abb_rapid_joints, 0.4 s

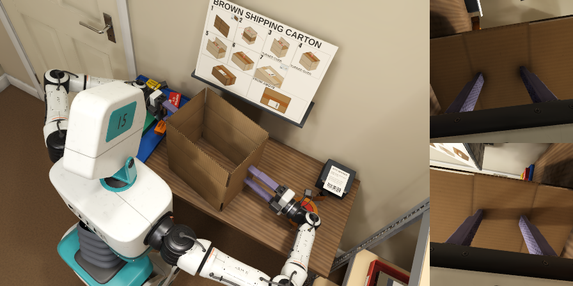R joints 75 78 -94 88 2 77 -20, 427 -248 174, 5 100 0, 1 0 -100, 80. L joints 79 60 -97 101 3 52 -21, 432 63 174, -5 -100 0, -1 0 100, 80. Torso joints 272. Base. Camera -166 -428 1293, 46 27 -84, 62 -78 9
T_ROB_R: MoveAbsJ [75.1,77.9,-94.3,88.4,2.1,76.7,-20.4], vmax, fine, tool0;
T_ROB_R: g_MoveTo 79.7;
T_ROB_L: MoveAbsJ [78.6,60.0,-97.3,100.6,3.4,52.3,-20.8], vmax, fine, tool0;
T_ROB_L: g_MoveTo 80.1;
Set_torso [271.9];
Set_base [0.0,0.0,0.0];

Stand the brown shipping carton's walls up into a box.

T_ROB_R: MoveAbsJ [74.1,77.5,-94.5,87.8,1.9,76.9,-20.6], vmax, fine, tool0;
T_ROB_L: MoveAbsJ [77.2,59.8,-97.3,100.0,3.6,52.9,-21.3], vmax, fine, tool0;
Set_base [0.0,-0.1,0.0];
